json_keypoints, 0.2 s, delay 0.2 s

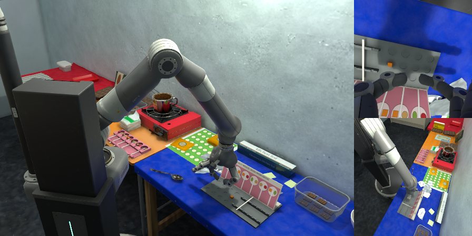R 261 -470 66, 2 4 -100, 48 87 5, 22, tips 0 -24 158, 30 125 157, 0 22 161, -30 125 157. Base. Camera -798 -481 917, 87 17 -46, 18 -98 -1
{"arm": {"points": [258.8, -475.2, 185.8, 250.5, -488.3, 65.0, 270.8, -451.6, 66.9], "thumb": [0.0, -23.7, 158.0], "index": [30.3, 124.6, 157.0], "middle": [0.0, 21.6, 160.6], "ring": [-30.3, 124.5, 157.0]}, "base": [0.0, 0.0, 0.000]}

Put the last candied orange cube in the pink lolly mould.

{"arm": {"points": [226.7, -524.0, 156.2, 218.2, -538.2, 35.5, 238.7, -501.3, 37.1], "thumb": [0.0, -23.9, 157.9], "index": [30.3, 124.8, 157.4], "middle": [0.0, 21.7, 160.5], "ring": [-30.3, 124.4, 157.1]}, "base": [0.0, -0.1, 0.000]}
